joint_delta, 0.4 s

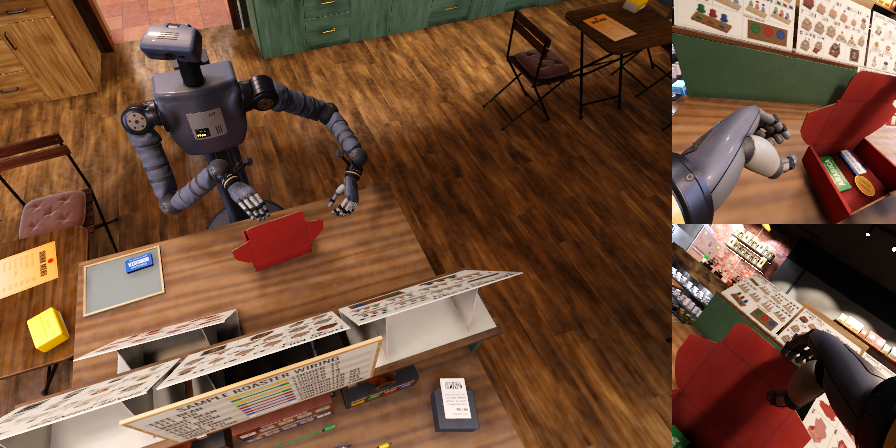R joints 30 2 -53 121 -19 -68 35, 509 102 279, 64 27 -72, 65 31 70, 62, tips 15 8 124, 21 85 125, 4 85 125, -13 85 122, -27 87 109. L joints -14 53 18 101 104 -49 2, 484 368 166, 17 -77 -62, -98 -10 -15, 26, tips 15 -26 124, 21 -67 126, 4 -68 125, -12 -68 122, -27 -70 109. Torso joints 728. Base. Camera 1353 106 1382, -54 17 -82, 31 95 -1

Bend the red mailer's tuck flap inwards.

R536463499408425530561501t500500500i500500500m500500500r500500500l500500500 L453420482576386705715501t500499501i500500500m500500500l500500500 B500500500
